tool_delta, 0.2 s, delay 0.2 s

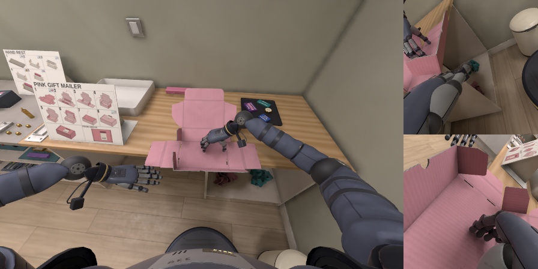R 62 559 394, -1 100 2, -100 -1 2, 84, tips 15 -3 124, 21 96 125, 4 96 125, -12 97 121, -28 97 106. L -273 564 206, 1 100 1, -97 1 -24, 28, tips 56 -104 74, 27 -141 100, 4 -153 102, -18 -145 97, -40 -123 85. Base. Head 0 49. Camera 1375, 0 75 66, 100 0 0

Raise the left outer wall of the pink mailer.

R501496517501502500485t497513501i500499500m501492501r500500500l500500500 L508482587526499491501i500497496r500501501l500501500 B500500500
